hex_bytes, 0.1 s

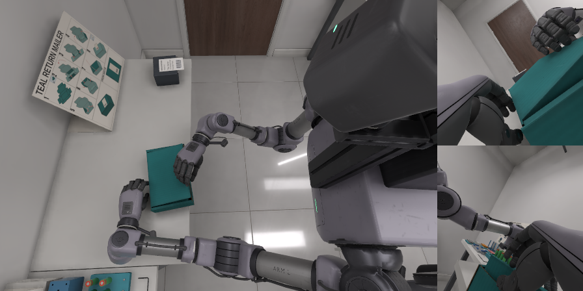R -82 763 200, -21 63 -75, -41 -75 -52, 24, tips 16 23 125, 22 66 125, 5 59 125, -12 58 122, -31 59 109. L -249 823 178, 5 81 58, 7 58 -81, 30, tips 15 -25 125, 22 -69 125, 5 -69 125, -13 -70 121, -33 -70 109. Base. Camera 1667, 3 91 40, 100 -3 0

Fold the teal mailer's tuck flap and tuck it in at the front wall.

800800800800800800B698008008008008008008008008008008008007FB819801800800800800800800B07800800800800800800800800800800800800800800800800800800
